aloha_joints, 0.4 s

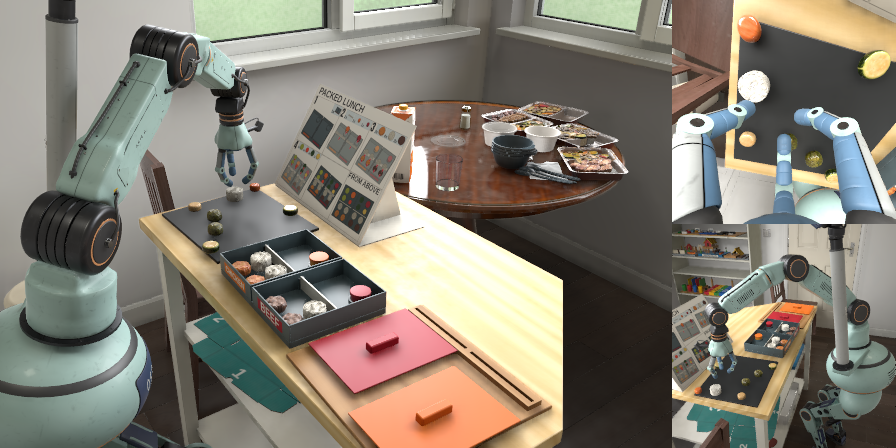R joints -64 42 72 -10 60 150, 255 556 91, 1 3 -100, 15 -99 -3, 44, tips 0 -45 146, 19 11 147, -20 12 147. Torso joints 205. Base. Camera 196 -1033 752, 18 88 -45, 98 -20 0
[-1.115, 0.741, 1.251, -0.178, 1.049, 2.612, 0.31, 0.000, -0.045, 0.146, 0.019, 0.011, 0.147, -0.020, 0.012, 0.147, 0.205, 0.000, 0.000, 0.000]

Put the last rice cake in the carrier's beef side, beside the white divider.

[-1.141, 0.906, 1.022, -0.175, 1.136, 2.626, 0.31, 0.000, -0.046, 0.146, 0.020, 0.012, 0.147, -0.020, 0.012, 0.147, 0.205, 0.000, 0.000, 0.000]
